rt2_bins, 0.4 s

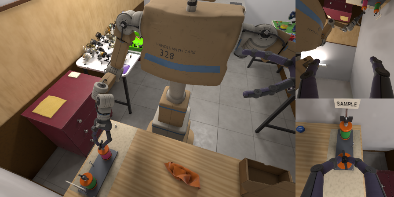R 469 -284 159, 56 0 -83, 0 -100 0, 13, tips 0 -15 145, 0 15 146. L 303 208 622, 1 -98 -21, 98 6 -21, 126, tips 0 75 146, 0 -74 147. Base. Camera 699 65 886, -62 -23 -75, -33 94 -2

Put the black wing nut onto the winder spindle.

0 128 128 122 128 128 128 255 128 128 128 128 128 128 128 128 128 128 128 128 0 128 128 128 128 128 128 128 128 128
